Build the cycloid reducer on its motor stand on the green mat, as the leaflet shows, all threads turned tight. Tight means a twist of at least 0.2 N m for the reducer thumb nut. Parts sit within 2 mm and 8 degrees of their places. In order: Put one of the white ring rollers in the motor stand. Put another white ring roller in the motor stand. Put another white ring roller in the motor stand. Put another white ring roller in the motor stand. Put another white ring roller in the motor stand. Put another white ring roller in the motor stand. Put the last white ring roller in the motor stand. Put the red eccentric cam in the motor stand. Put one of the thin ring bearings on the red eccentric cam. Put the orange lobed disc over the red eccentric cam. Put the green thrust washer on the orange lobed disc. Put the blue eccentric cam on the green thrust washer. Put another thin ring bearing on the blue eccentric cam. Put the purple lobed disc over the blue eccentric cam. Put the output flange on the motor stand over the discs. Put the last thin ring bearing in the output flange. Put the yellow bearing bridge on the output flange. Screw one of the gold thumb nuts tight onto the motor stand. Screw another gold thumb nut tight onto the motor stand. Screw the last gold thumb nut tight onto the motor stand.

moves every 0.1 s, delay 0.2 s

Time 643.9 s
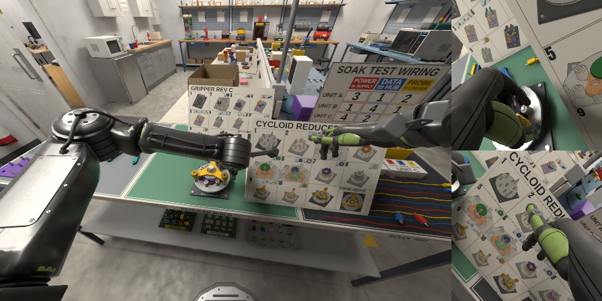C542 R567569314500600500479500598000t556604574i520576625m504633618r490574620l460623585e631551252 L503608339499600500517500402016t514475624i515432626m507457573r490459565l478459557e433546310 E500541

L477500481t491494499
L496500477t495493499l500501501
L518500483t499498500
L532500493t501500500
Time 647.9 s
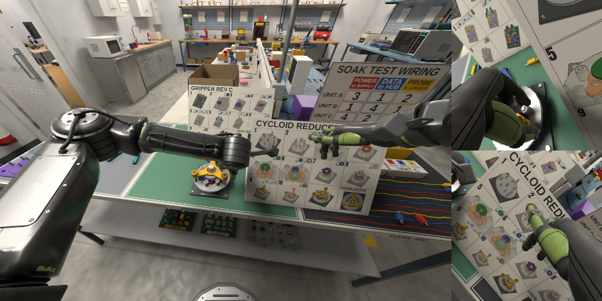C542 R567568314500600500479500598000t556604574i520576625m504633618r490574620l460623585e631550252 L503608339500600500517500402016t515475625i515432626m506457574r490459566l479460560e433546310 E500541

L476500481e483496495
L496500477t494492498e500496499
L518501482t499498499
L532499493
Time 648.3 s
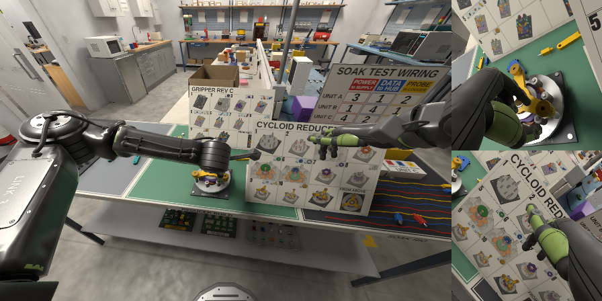C542 R568569314500600500479500598000t556604574i520576625m504633618r490574620l460623585e633550252 L494609334500600500518500402018t515476625i515431626m506457574r490459566l479460560e423546308 E500541

L531498508i500501499
L523499517i502510498
L500498520i501506499
L479497517i500502500
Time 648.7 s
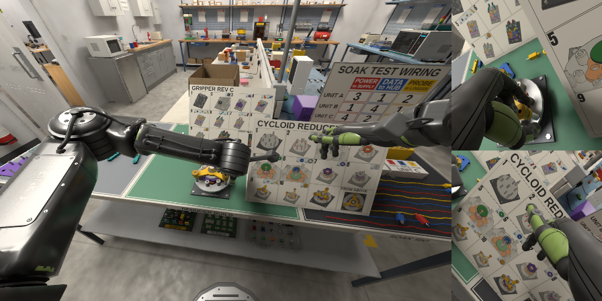C542 R568568314500600500479500598000t556604574i520576625m504633618r490574620l460623585e632550252 L505608334500600500518500402017t515475624i515429626m506457574r490459566l479460560e433545310 E500541

L467498504e471497494
L466499491t499499500e472497493
L476500482t492494500e482498495
L495501477t494492499e499498499
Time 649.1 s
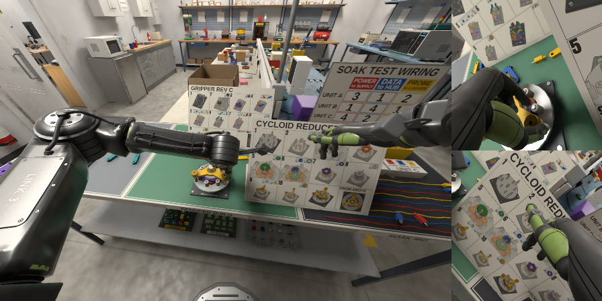C542 R567569314500600500479500598000t556604574i520576625m504633618r490574620l460623585e632551253 L497608338500600500517500401023t522482625i515431625m506457574r490459566l479460560e427546309 E500541

L518501482t499498500
L531499493
L525499507t501501500i500501500
L514500514i502509499
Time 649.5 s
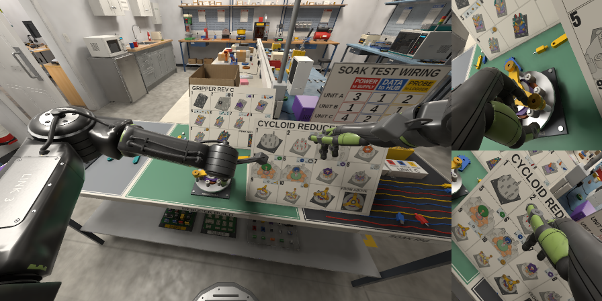C542 R568568314500600500479500598000t556604574i520576625m504633618r490574620l460623585e633551252 L498608332500600500518500402018t514474624i514426626m506457574r490459566l479460560e427545309 E500541

L495499509i501508499
L483499500i500502500
L485499498
hold
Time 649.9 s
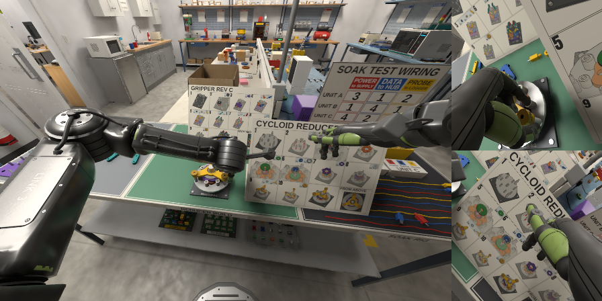C542 R568569314500600500479500598000t556604574i520576625m504633618r490574620l460623585e632551252 L501608336500600500517500402016t515475624i515432625m506457574r490459566l479460560e431546310 E500541

hold
hold
hold
hold
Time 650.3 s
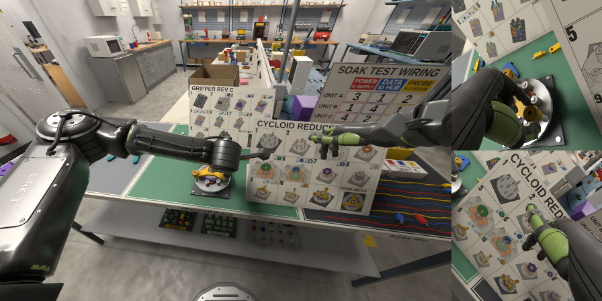C542 R568568314500600500479500598000t556604574i520576625m504633618r490574620l460623585e632550252 L499608336500600500517500402016t515475624i515431626m506457574r490459566l479460560e428546309 E500541

L512498501
L523498505e525499505
L509498510e511499502
L485498513e485497497
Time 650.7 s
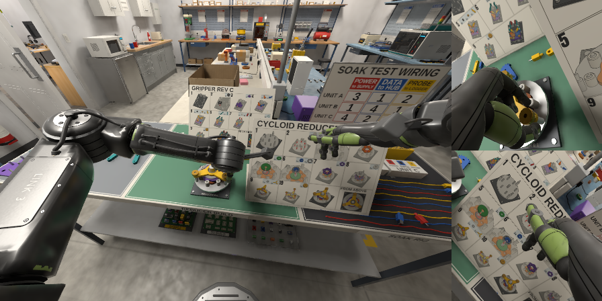C542 R568568314500600500479500598000t556604574i520576625m504633618r490574620l460623585e633551252 L503608336500600500517500402016t515475624i515431626m506457574r490459566l479460560e431546310 E500541

L468499503
L465498490
L475500481
L494500478t494492499
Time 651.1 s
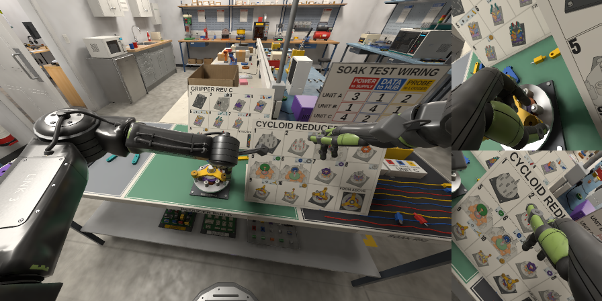C542 R567569314500600500479500598000t556604574i520576625m504633618r490574620l460623585e631551252 L497608338500600500517500401023t523482625i515431626m506457574r490459566l479460560e427545309 E500541

L518501483t499498500
L532500493
L531499507e530499506
L524498516i502509499e521497503
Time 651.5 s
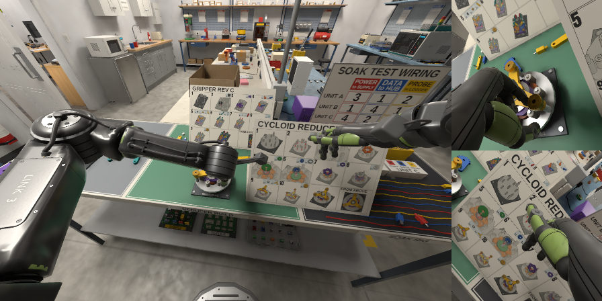C542 R568569314500600500479500598000t556604574i520576625m504633618r490574620l460623585e633551252 L499609332500600500518500402018t514475624i514427626m506457574r490459566l479460560e427546309 E500541

L500497520i501506499
L479497517i500501500
L466498505
L466500491
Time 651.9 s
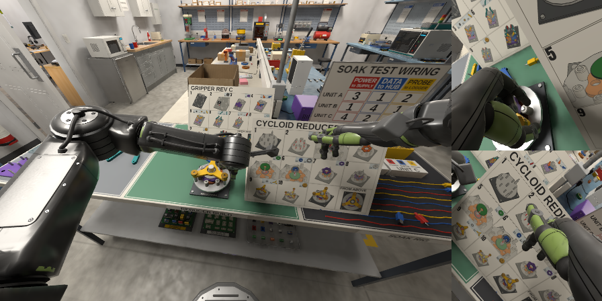C542 R567568314500600500479500598000t556604574i520576625m504633618r490574620l460623585e631550252 L503608339499600500518500402016t515475624i515432625m506457574r490459566l479460560e433545310 E500541

L476501481
L495500477t494492498
L518500480t499498500e521498506
L532500489e535497508
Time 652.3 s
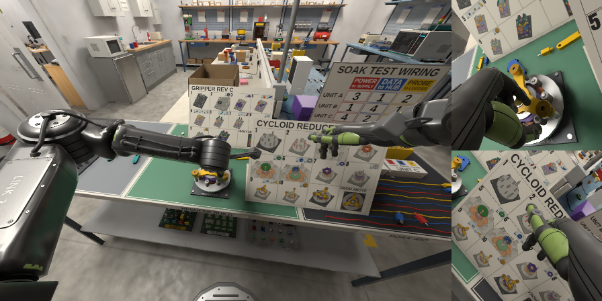C542 R567568314500600500479500598000t556604574i520576625m504633618r490574620l460623585e632550253 L494608334500600500517500402017t515476625i515431626m506457574r490459566l479460560e423545308 E500541

L531499507
L524499520i502512499
L500497525i501509499
L478497522i500502499
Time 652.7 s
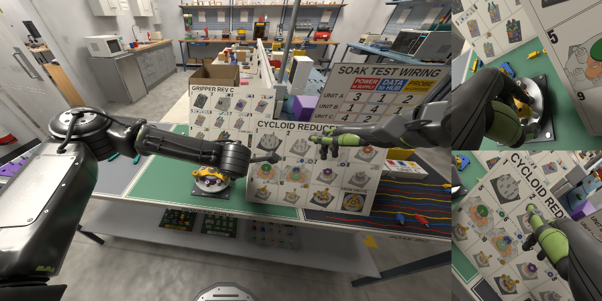C542 R568569314500600500479500598000t556604574i520576625m504633618r490574620l460623585e632551252 L505608334500600500518500402018t514475625i515428626m506457574r490459566l479460560e433545310 E500541

L466498507
L466500490t498499499
L476501477t491496499e483498495
L492501472t490490498e499495499
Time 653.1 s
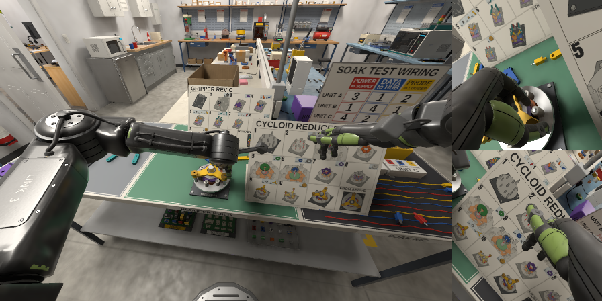C542 R567569314500600500479500598000t556604574i520576625m504633618r490574620l460623585e631550252 L498608340501600500517499401022t528481625i515432625m506457574r490459566l479460560e427546309 E500541

L517500477t496496499
L532500490t498499500
L532499508
L526498521i502511499
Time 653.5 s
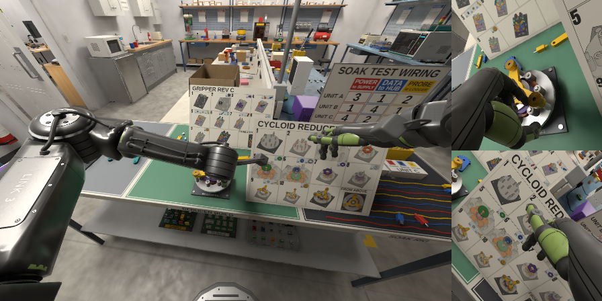C542 R568569314501600500479500598000t556604574i520576625m504633618r490574620l460623585e633551252 L498609331499600500518500402018t515474624i514426626m506457574r490459566l479460560e427545309 E500541

L502497525t500501500i501511499
L479497522i500503500
L466499507i500500501e471498494
L465500490i500499500e470496492
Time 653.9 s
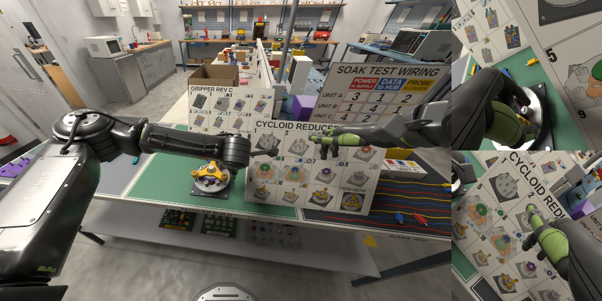C542 R568569314500600500479500598000t556604574i520576625m504633618r490574620l460623585e631551252 L503608340499600500517500402016t515475624i515432625m506457574r490459566l479460560e433546310 E500541

L475501477t492496500e482496494
L493501472t490490499e499500500
L518500477t497496499e521500506
L532500491t498499500
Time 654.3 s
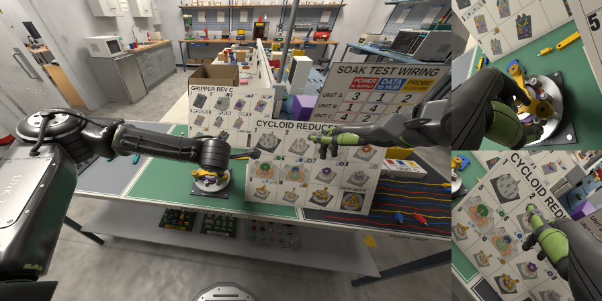C542 R567568314500600500479500598000t556604574i520576625m504633618r490574620l460623585e632550253 L494608334500600500518500402018t517477625i515432625m506457574r490459566l479460560e423545308 E500541

L531499508i500501500
L525497520i502511499
L501498525i501510499
L479498522i500503500
